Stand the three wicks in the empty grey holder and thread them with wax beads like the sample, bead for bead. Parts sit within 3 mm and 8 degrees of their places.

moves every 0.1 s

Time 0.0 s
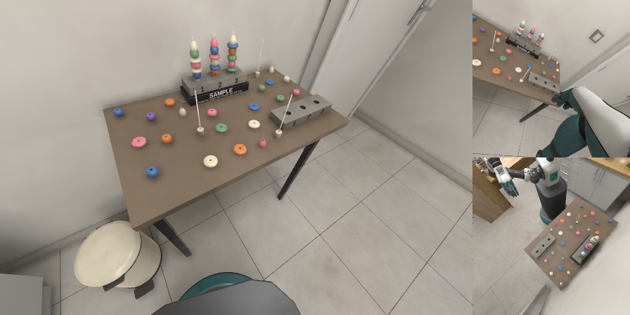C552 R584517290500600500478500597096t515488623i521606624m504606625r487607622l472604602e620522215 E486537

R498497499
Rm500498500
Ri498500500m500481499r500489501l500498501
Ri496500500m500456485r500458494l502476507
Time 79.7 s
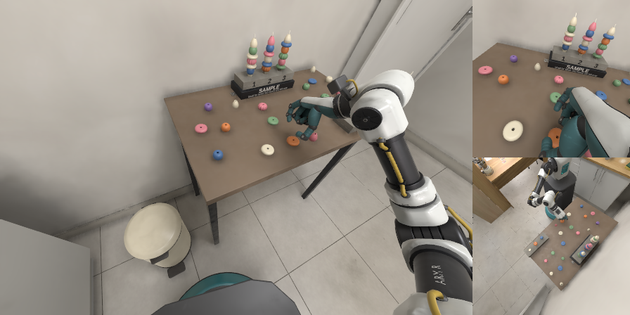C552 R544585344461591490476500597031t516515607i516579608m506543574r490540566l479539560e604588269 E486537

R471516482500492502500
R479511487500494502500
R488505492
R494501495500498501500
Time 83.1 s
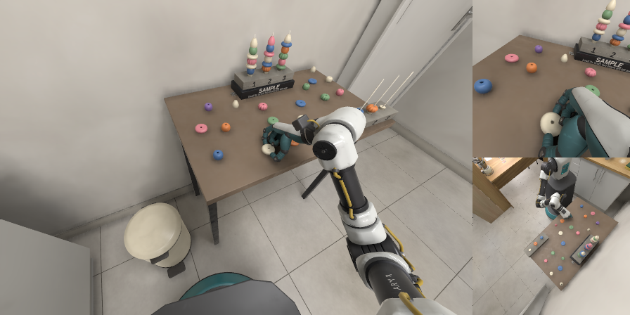C552 R530601338460591487470500595022t517521606i517571607m506544571r490540563l479539557e587609265 E486537

R516480510501504498500t501507499m500500497r500500497l501501497
R525475517501506498500m500500497r500500497
R534470522501509498500m500500497r500500497l500500498
R540468524501510498500m500500497r500500497l500500498
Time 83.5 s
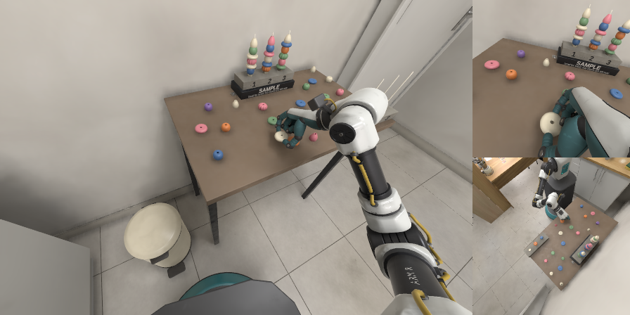C552 R539593344461592491477500597021t517521607i517571607m506544568r490540560l479540555e595599269 E486537

R543468524501511497500
R544468523500511498500i501493498m500500497r500501498l500501498
R544468521500511498500
R545467519500512498500
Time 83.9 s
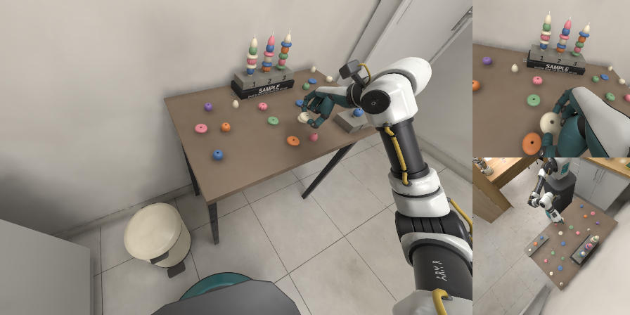C552 R559579354463593497493500600021t517521607i517571607m506544564r490541558l479541552e603586271 E486537

R545467517501512499500m500501498r499501499l500501498
R546466516501512500500
R546466514500511500500
R547467513500511500500t500506498r500501499
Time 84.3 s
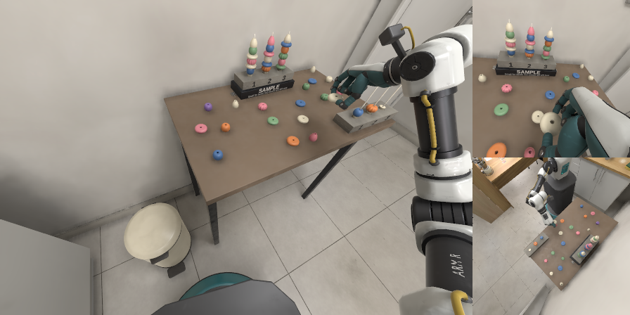C552 R578567361463593503509500600021t517521607i517571607m506545563r490541557l478542551e606577275 E486537

R548468512500512500500
R550469511501512501500
R550471510501512501500
R552474510501513501500
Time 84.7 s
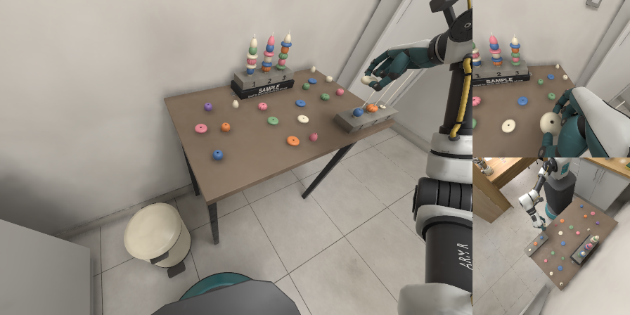C552 R598555366462592510525500597021t517521607i517571607m506545563r490542556l478542551e604570280 E486537

R551480509501513502500
R548488509501512502500
R540496509501511501500
R529503509501508501500
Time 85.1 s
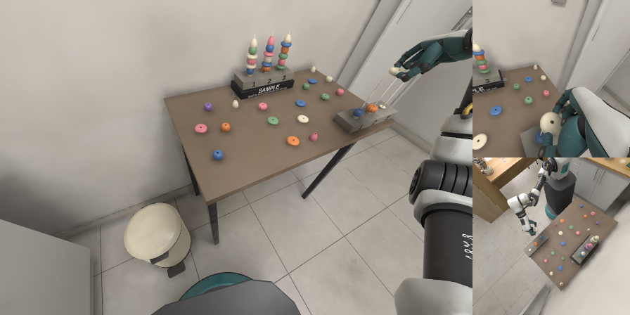C552 R615552369461591516539500592021t517521607i517571607m506545563r490542556l478542551e601564285 E486537

R517505506501506500500
R508504503
R503501500
hold
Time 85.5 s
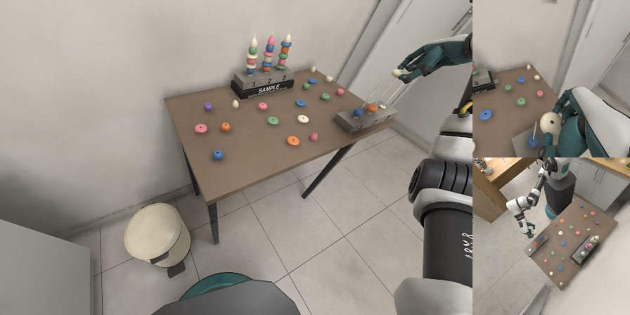C552 R620554371462591518543500590021t517521607i517571607m506545563r490542556l478542551e601563286 E486537

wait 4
R498498498
hold
hold
hold
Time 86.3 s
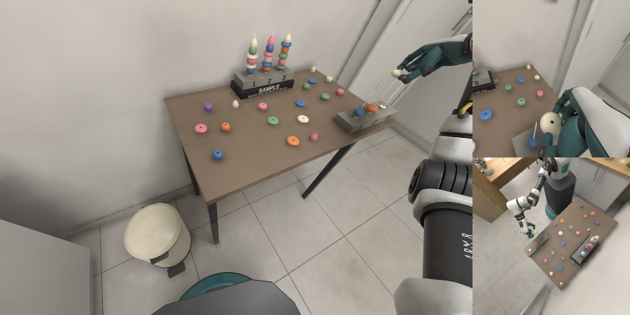C552 R619554371462591519543500590021t517521607i517571607m506545563r490542556l478542551e601563286 E486537

R492498502
R485499505
R481502506
R485505505
